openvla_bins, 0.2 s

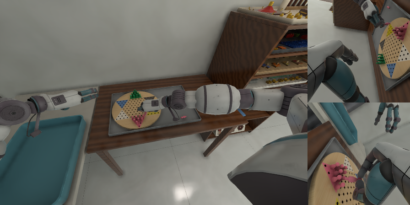R -56 50 744, -35 25 90, -94 -10 -34, 0, tips 24 43 133, 27 70 136, 8 55 79. L -373 -17 596, -11 -9 99, -92 38 -6, 119, tips 21 14 152, 30 -130 154, 6 -130 154. Base. Camera 686, 0 -69 -72

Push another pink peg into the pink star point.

112 140 117 177 104 93 0 128 128 128 128 128 128 128 128 128 128 128 128 128 128 128 255 128 128 128 128 128 128 128 128 128 128 128 128
